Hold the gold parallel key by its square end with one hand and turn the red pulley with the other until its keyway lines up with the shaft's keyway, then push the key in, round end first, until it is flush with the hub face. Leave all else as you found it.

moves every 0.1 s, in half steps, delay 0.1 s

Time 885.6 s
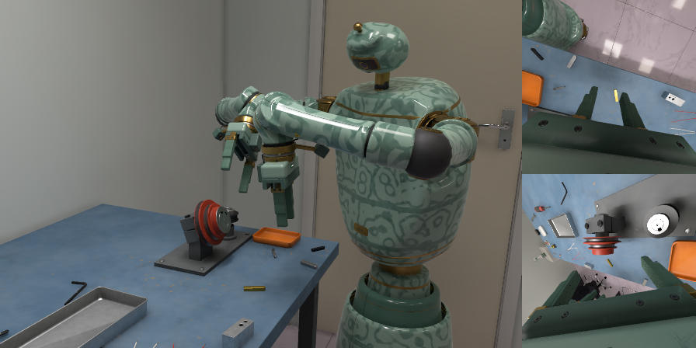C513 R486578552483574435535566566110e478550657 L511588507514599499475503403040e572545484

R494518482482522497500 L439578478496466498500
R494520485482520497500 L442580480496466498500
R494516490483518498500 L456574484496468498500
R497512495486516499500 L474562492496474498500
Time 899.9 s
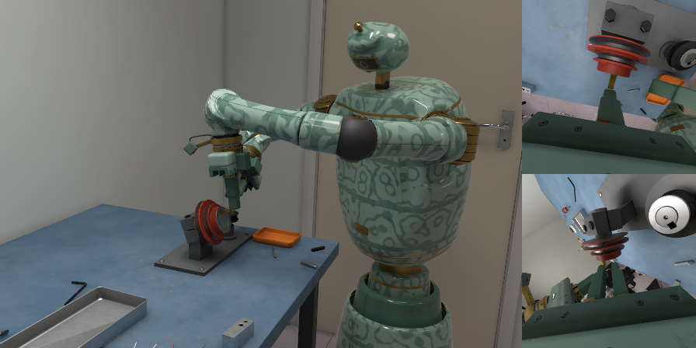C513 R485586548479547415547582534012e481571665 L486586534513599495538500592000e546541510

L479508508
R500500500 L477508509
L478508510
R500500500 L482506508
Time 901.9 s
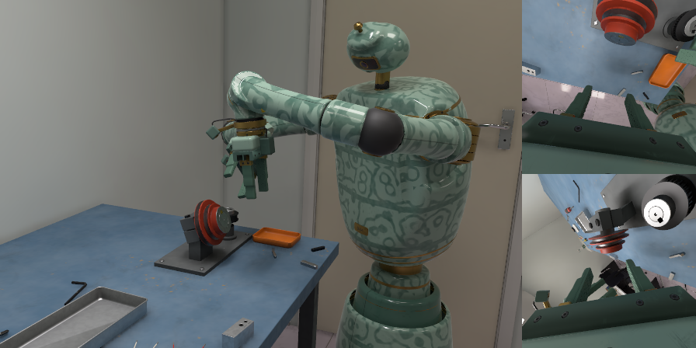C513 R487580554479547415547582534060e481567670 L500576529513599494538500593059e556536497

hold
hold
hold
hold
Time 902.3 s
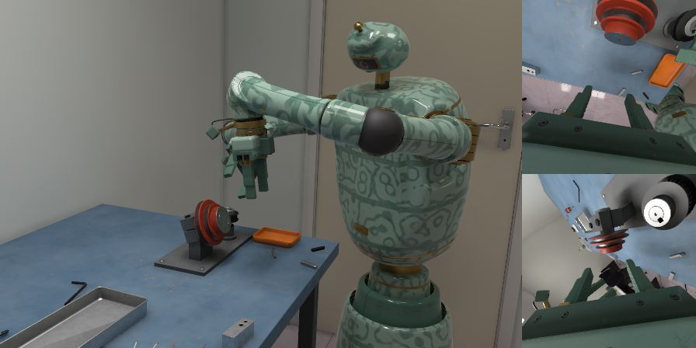C513 R487580554479547415547582534060e481567670 L500576528513599494538500593059e556535498

hold
hold
hold
hold
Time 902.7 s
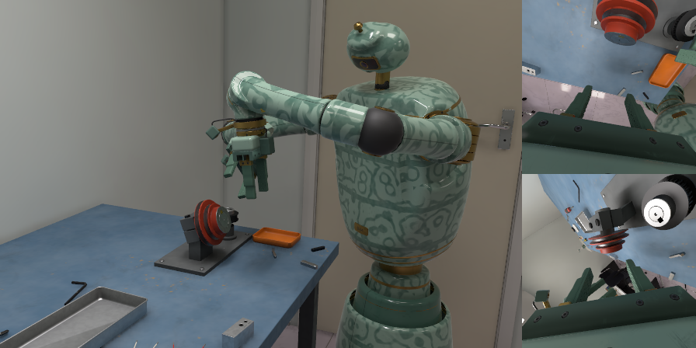C513 R487580554479547415547582534060e481567670 L500576529513599494538500593059e556535498

done
